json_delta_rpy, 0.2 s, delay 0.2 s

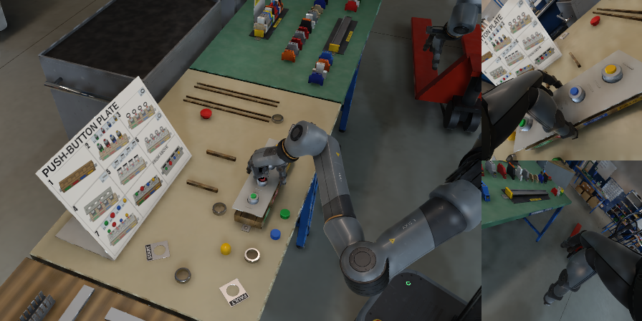R 441 -430 152, 0 0 -100, 58 -82 0, 96, tips 17 -13 122, 29 106 123, 6 107 125, -18 107 121. L 559 325 56, 1 -1 -100, -91 -42 0, 61, tips 16 6 123, 28 -98 125, 6 -45 64, -14 -43 57. Base. Camera 20 1018 991, 48 -52 -71, -74 -67 0

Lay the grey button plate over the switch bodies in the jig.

{"left": {"position": {"x": -0.1, "y": -0.1, "z": 6.8}, "grip": 0.72, "thumb": {"thumb_x": -0.3, "thumb_y": -1.6, "thumb_z": -0.6}, "middle": {"middle_x": 0.0, "middle_y": -0.1, "middle_z": 3.0}, "ring": {"ring_x": 0.1, "ring_y": 1.1, "ring_z": 4.0}}}
